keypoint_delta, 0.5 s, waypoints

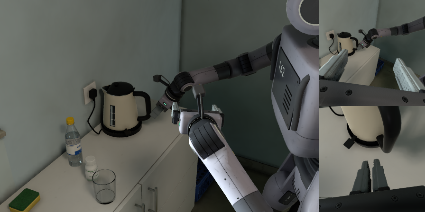R -13 802 1287, -52 82 22, 36 -2 93, 10. L 96 506 831, -3 23 97, 100 8 1, 94. Camera 916, 0 51 86, 100 -1 0

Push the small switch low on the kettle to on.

R413537451513493550516494525 L500500500
